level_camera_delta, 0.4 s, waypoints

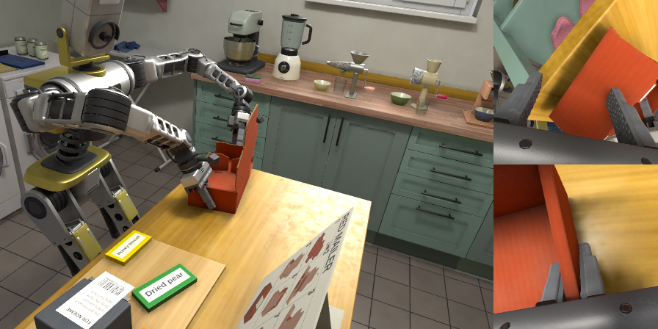R -40 626 922, 51 86 -11, -21 0 -98, 10. L 21 592 1244, -4 78 -62, 20 -60 -77, 71. Base. Camera 648, 5 47 88, 99 -10 0

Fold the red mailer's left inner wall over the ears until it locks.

R501514499498499495499 L494500464467486508501 B500500500
